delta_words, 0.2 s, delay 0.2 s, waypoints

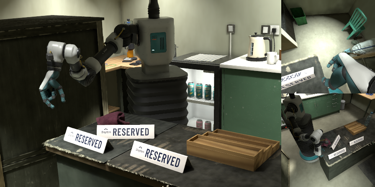R -371 453 1592, 45 87 -19, -89 45 -9, 22, tips 15 21 124, 15 72 126, 6 43 74, -10 40 66, -22 39 59. Base. Camera 600, -1 26 97, 100 5 0

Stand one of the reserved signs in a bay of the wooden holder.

R right 13 down 1 near 13 tipnear 1 cw 13 tipright 11t500500500i500500500m500500500r500500500l501500500 B500500500
